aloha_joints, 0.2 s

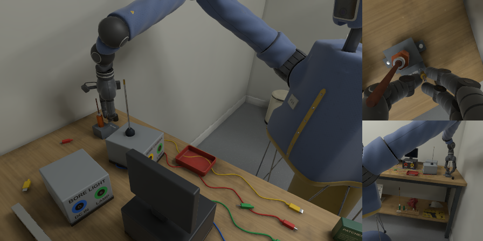R joints 127 15 -131 84 -69 31 -134, 889 -133 64, 7 -13 -99, 28 -95 14, 0, tips 0 -12 177, 15 13 178, -15 8 177. Torso joints 467. Base. Camera 715 666 552, -13 -83 -55, -99 13 3
[2.210, 0.259, -2.286, 1.474, -1.206, 0.535, -2.341, 0.00, 0.000, -0.012, 0.177, 0.015, 0.013, 0.178, -0.015, 0.008, 0.177, 0.467, 0.000, 0.000, 0.000]

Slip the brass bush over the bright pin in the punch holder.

[2.204, 0.261, -2.286, 1.478, -1.202, 0.528, -2.338, 0.00, 0.000, -0.009, 0.175, 0.015, 0.008, 0.177, -0.015, 0.009, 0.177, 0.467, 0.000, 0.000, 0.000]
